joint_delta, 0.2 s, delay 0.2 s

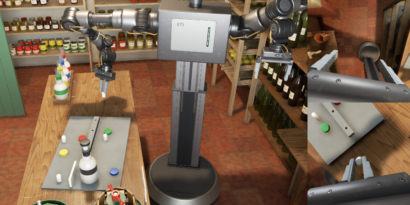R joints -51 94 -68 138 61 -34 72, 95 -497 148, 32 -11 -94, -34 -94 -1, 19. L joints -31 137 47 120 -72 36 156, 430 343 504, 0 0 -100, 0 -100 0, 110. Torso joints 888. Base. Camera 1719 36 1187, -82 -12 -55, -15 99 1

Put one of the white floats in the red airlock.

R550595300424566609755494 L503501500499498503498500 T498 B500500500
